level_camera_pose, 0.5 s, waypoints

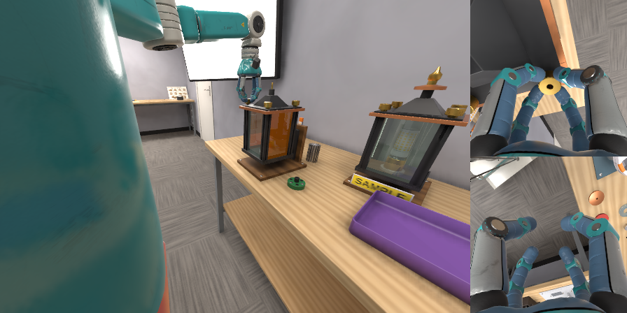R 344 -19 -260, 1 100 -1, 73 -1 -68, 41, tips 0 -27 123, 27 0 123, 0 27 123, -27 0 123. L 49 44 621, 0 100 0, -59 0 -81, 19, tips 0 17 122, 15 0 123, 0 -16 123, -19 0 122. Base. Head 57 24. Camera 1074, 0 41 91, 100 0 0
R586495185501600499573499432041t500500500i500500500m500500500r500500500 L512511405500600500441500419019t500500500i500500500m500500500r500500500 B500500500 E500500

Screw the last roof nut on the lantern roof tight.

L512511405499600500500500400037t500508501i511500500m500489500r491500501
